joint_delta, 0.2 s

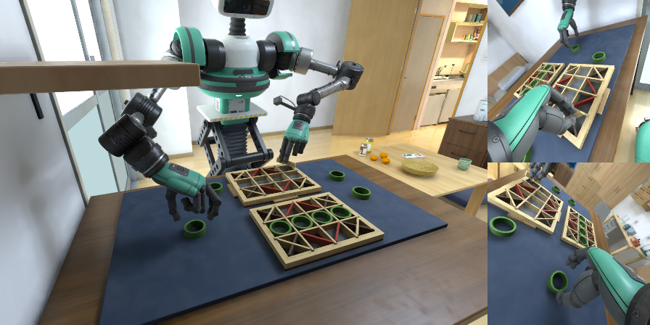R joints 47 40 -16 62 78 -88 -74, 565 -349 63, 1 2 -100, 34 94 2, 59, tips 15 10 124, 24 83 125, 7 84 125, -10 40 66, -22 39 60. L joints 76 52 -93 124 51 -42 41, 397 13 67, -9 -17 -98, -71 70 -6, 0, tips 15 -38 124, 24 -52 126, 6 -54 125, -10 -42 56, -22 -41 51. Torso joints 233. Base. Camera 1019 -441 384, -83 40 -40, 44 90 -1

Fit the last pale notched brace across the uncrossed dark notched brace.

R500500500500500500500501t500500500m500500500r500500500l501500500 L495498500493499504502499t502486495i498508497m500505497r499500500l500500500 B500500500
